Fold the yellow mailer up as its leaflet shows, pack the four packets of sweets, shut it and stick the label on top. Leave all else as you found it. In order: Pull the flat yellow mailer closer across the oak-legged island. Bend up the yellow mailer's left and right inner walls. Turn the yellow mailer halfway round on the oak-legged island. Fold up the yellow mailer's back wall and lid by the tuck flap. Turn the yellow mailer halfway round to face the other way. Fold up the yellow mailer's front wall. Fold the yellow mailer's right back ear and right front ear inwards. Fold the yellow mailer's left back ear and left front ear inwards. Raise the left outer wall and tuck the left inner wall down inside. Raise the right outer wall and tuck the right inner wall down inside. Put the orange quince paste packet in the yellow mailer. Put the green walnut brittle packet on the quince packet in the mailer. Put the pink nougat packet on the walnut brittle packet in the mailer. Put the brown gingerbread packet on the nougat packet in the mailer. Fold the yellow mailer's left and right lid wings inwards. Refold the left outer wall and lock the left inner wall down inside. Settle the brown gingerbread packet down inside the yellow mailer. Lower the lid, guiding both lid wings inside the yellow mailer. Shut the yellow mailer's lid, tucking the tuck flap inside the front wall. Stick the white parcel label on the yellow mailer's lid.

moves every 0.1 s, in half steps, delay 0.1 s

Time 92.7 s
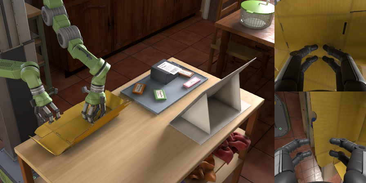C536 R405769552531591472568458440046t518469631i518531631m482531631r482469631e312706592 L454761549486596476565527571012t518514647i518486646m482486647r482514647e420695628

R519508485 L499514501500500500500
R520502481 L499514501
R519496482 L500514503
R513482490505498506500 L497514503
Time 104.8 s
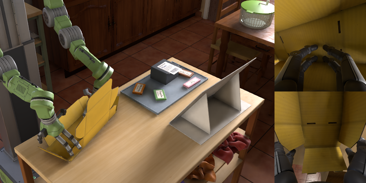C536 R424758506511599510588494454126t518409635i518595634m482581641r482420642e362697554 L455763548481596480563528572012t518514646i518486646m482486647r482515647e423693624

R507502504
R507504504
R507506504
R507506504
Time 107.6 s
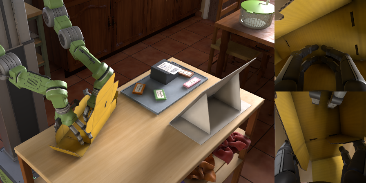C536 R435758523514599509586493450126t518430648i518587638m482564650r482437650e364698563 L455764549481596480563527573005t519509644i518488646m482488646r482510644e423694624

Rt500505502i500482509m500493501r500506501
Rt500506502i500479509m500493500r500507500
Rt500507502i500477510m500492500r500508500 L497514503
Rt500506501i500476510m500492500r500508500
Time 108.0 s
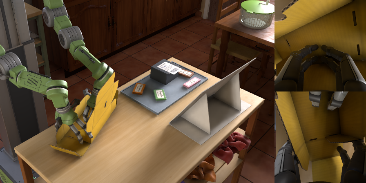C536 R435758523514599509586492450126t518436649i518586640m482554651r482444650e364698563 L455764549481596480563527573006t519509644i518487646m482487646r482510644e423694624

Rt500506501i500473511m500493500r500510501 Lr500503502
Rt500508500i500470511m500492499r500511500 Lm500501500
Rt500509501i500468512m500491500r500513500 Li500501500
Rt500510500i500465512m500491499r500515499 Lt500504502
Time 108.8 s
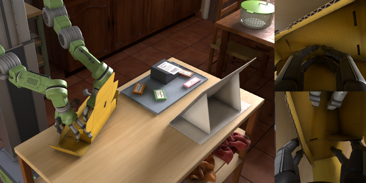C536 R435758523515599508586491449119t518447648i518581642m482532648r482454649e363698563 L455764549482596480563527573005t518509644i518488646m482488646r482509644e423694624

Rt500519497i500450505m500489496r500524495
Rt500520496i500480496m500486495r500522494
Rt500518497i500493496r500517496
Rt500515498i500494496m500493498r500511498 Li500499500
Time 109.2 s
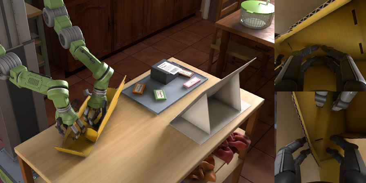C536 R435760525512599509588493453047t518468645i518531646m482517642r482478644e364699563 L455764549481596480563528572005t518509644i518488646m482488646r482509644e423694624

Rt501511499i500493498m500498501r500505500
Rt501508499i500497500m500503502r500500501 Lm500499500
Rt501505500i500502502m500505503r500497502
Rt500502500i500506502m500507503r500495502
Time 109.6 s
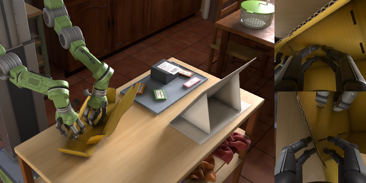C536 R435760525512599509588493454038t518472646i518526645m482516644r482481645e364699563 L455764549481596480563528572006t518509644i518487646m482487646r482509644e423694624

Rt500502500i500507501m500506502r500497501 Li500501500m500501500r500503502
Rt500498500i500502501m500512502r500491501
Rt501493500i500506501m500515501r500486501
Rt501486500i500510501m500518501r500482501
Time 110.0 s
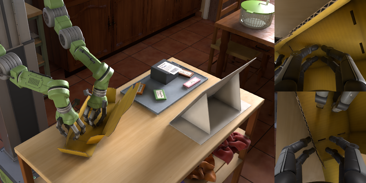C536 R435759525512599509588493454050t518466647i518532647m482529647r482471647e364698563 L455764549481596480563528572005t518509644i518488646m482488646r482509644e423694624

Rt501481499i500515500m500519500r500481500
Rt501481499i500514500m500516500r500484500 Li500499500m500499500
Rt501485498 Lr500504502
Rt500492499 Lt500505503
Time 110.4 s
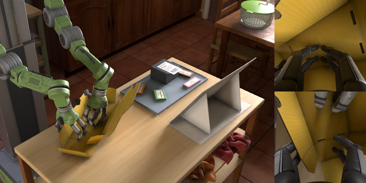C536 R436759525512599509588493453085t519446646i518547647m482547647r482453647e364698563 L455764549481596480563528572005t518509644i518488646m482488646r482509644e423694624

Rt500498499
Rt500502500
R497498500500498500500t500504501 L493508507503498500500r500505502
R489496497499488499500t499505501 L494490511504494499500
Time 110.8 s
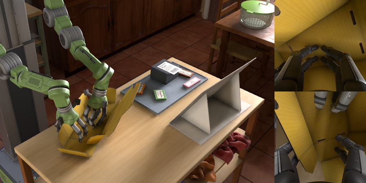C536 R436759525512599509588493454091t519443645i518549647m482550647r482450647e364698563 L455764549481596480563528573006t518509644i518487646m482487646r482509644e423694624

R487494495499484499500t499505501 L494480514504494499500
Rt499505501 L497482508t500503501i500499500m500499500r500503501
R497496500t500504501
hold
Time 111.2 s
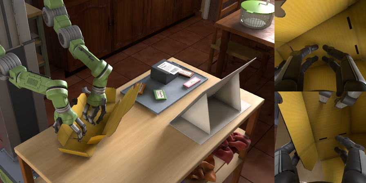C536 R434759524512599509591492460085t518448646i518549647m482550647r482450647e363699563 L454762550482597481561526575011t518514646i518487646m482487646r482513646e422693625

hold
R497500500500498500500 L499494501
R496498498500494497500 L498490504501496499500
R489496497500486497500 L498490516507486496500
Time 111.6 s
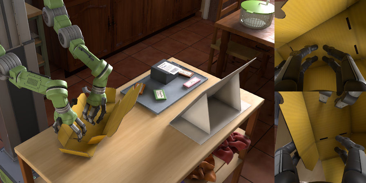C536 R434759523513599510592492462084t518450647i518549647m482550647r482450647e363699563 L455761551483597482560525576012t518514646i518486646m482486646r482514646e421693626

R482494492500478497500 L498492530512476492500
R478494482499478499500 L499496537514470492500
R480494470500484500500 L499496537514470492500
R483496461500492503500 L500494535516470491500
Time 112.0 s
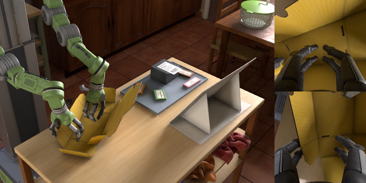C536 R430757519513599512597490476084t518450647i518549647m482550647r482450647e362699561 L455759558491599488545515588012t518514646i518486646m482486646r482514646e418692629

R484498457 L500496535516470491500
R486500456500498503500 L499496537516470491500
R487498457500498503500 L498496535514472492500
R491498476 L498496521510482496500
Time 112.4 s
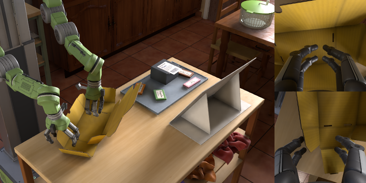C536 R427758510510599512597493478084t518450647i518549647m482550647r482450647e364696555 L455759565500600498525502597012t518514646i518486646m482486646r482514646e415691632

R495498491
hold
hold
Lt500503500i500497500m500497500r500503500
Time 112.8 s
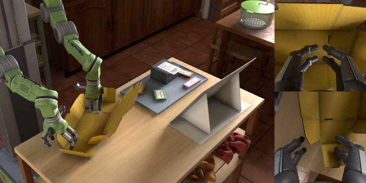C536 R426758508510599512597493478084t518450647i518549647m482550647r482450647e364696555 L455759566500600500522500598013t518514646i518486646m482486646r482514646e415691632

Lt500509500i500491500m500491500r500509500
Lt500514500i500486500m500486500r500514500
Lt500517500i500483500m500483500r500517500
Lt500517500i500482500m500482500r500519500
Lt500517500i500481500m500481500r500519500
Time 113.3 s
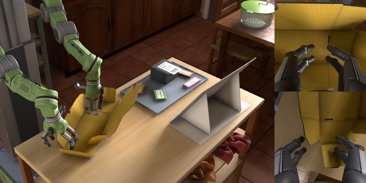C536 R426758509510599512597493478084t518450647i518549647m482550647r482450647e364696555 L455759566500600500522500598049t518533647i518469646m482468646r482532646e415691632

Lt500518500i500481500m500481500r500519500
Lt500518500i500481500m500481500r500519500
Lt500517500i500481500m500481500r500519500
Lt500515500i500481500m500481500r500519500
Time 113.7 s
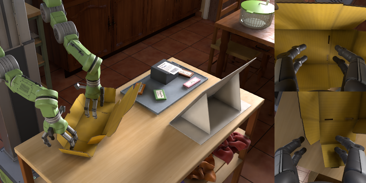C536 R426758509510599512597493478084t518450647i518549647m482550647r482450647e364696555 L455759566500600500522500598094t518555647i518445647m482445647r482555647e415691632

Lt500518500i500482500m500482500r500518500
Li500487500m500487500r500513500
hold
Lt500503500i500498500r500502500
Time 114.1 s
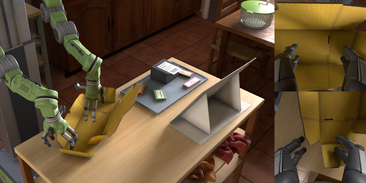C536 R426758509510599512597493478084t518450647i518549647m482550647r482450647e364696555 L455759566500600500522500598126t518573647i518426647m482426647r482574647e415691632

hold
L503506509t501500500
L505520520500498500500
R501500501 L505526520500496500500
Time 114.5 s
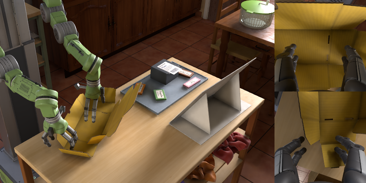C536 R426758508510599512597493478084t518450647i518549647m482550647r482450647e364696555 L456761568500600500521500598126t519574647i518426647m482426647r482574647e415692633

R507502499 L503522511
R510502496500498500500 L500518506
R510502493 L499518501
R513502493500498500500 L499514501
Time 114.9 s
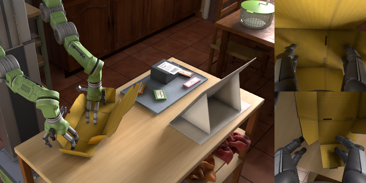C536 R428758507510599512597493479084t518450647i518549647m482550647r482450647e366695553 L456765569500600500520500598126t519574647i518426647m482426647r482575647e415693633

R520502495 Lt499500500
R527500497500500503500 Lt499499500
R528500495 Lr500498500
R530500494500500503500
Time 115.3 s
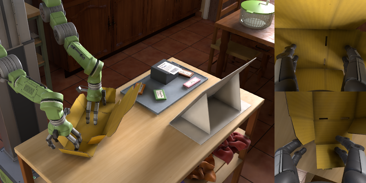C536 R433759506508599513598495479084t518449647i518549647m482550647r482450647e371692550 L456765569500600500520500598126t518575646i518426647m482426647r482575646e415693633

R528502495
R528500495 Lr500498501
R528500495499500501500t500501500 Lt500498501
R524498496i500499500m500499500r500501500
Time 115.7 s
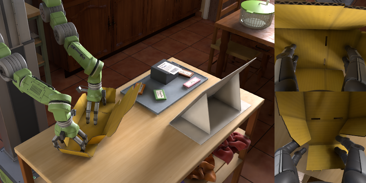C536 R439759505506599513598496479084t518449647i518549647m482550647r482450647e377688547 L456765569500600500520500598126t518575646i518426647m482426647r482575646e415693633

R516500502500500500500t500506500i500493500m500492500r500508500 Lr500497501
R508500506t500516499i500478498m500478498r500522498
R504498507t500526497i500465494m500465494r500535494
R505498506t500516499i500480497m500480497r500520497 Lt499498501r500497502
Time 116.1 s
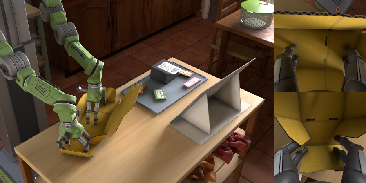C536 R442759505506599513598497479063t518458646i518536646m482536646r482463646e379687547 L457765569500600500520500598126t519574646i518426647m482426647r482575646e415693633

R507498507t500493500i500514501m500514501r500486501
R507500507t500489501i500520503m500519503r500481503
R504500507t500488501i500517502m500517502r500483502
R504502510t500500501i500506501m500502500r500498500 Li500500499
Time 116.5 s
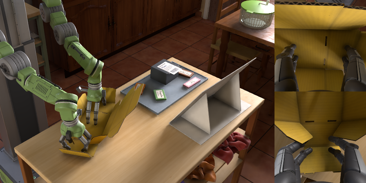C536 R443759506507599513598496479060t518458646i518534646m482538646r482462646e380687547 L457765569500600500520500598126t518574647i518426647m482426647r482575647e415693633

R504502513t500500501i500507501m500501500r500499500 Lr500496501
R504502513t500503500i500496500m500495500r500505500 Lt500497501
R504502513t500509499i500486498m500486498r500514498
R502502514t500518497i500476494m500475495r500525495 Li500500501
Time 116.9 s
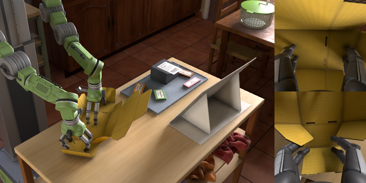C536 R444759508507599513598496479059t518458647i518533646m482537646r482462646e379687548 L457765569500600500519500598126t518574646i518425646m482426647r482575646e415693633

R501502516t500521495i500473491m500472492r500528492 Li500501501r500495502
Rt500499500i500513502m500509502r500491502
Rt500491502 Lm500501500
Rt500487503 Li500502501
